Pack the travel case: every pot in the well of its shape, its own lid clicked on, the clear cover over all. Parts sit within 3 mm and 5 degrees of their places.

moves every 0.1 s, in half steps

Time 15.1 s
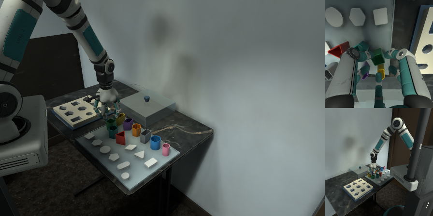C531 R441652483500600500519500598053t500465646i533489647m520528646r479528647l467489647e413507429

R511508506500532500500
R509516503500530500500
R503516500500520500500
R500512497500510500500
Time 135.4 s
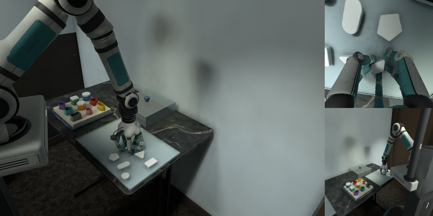C531 R470671446500600500491500600034t500478646i528491647m514519647r483524647l472491647e438515420

Rt500504500r500499500
Rt500499500
R499496499t500504497i494503497m496495496r504494497l507502497
R494478500501504499500t500508496i488504495m493490494r508490495l513504495
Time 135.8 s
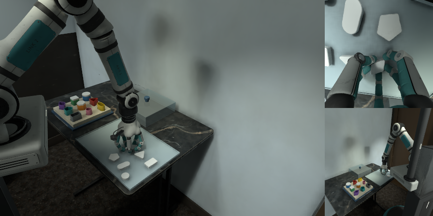C531 R470671446500600500491500600031t500479647i527491647m512516647r483523647l473491647e438515420

R486460506501508499500t500511494i485505493m491488491r510487493l516505492
R466454523500514500500
R444460540500520500500t500510495m491488492r508488494l515505493
R424470555500524500500
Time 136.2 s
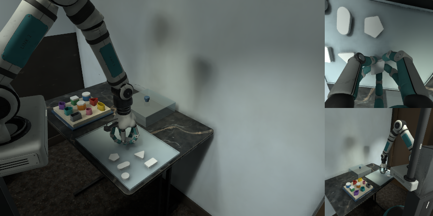C531 R463663451501600500501500600028t500481646i525491646m511516646r484523646l474491646e429509420

R414478562501526501500
R410484563501526501500
R410484563501528501500
R410484563500528503500
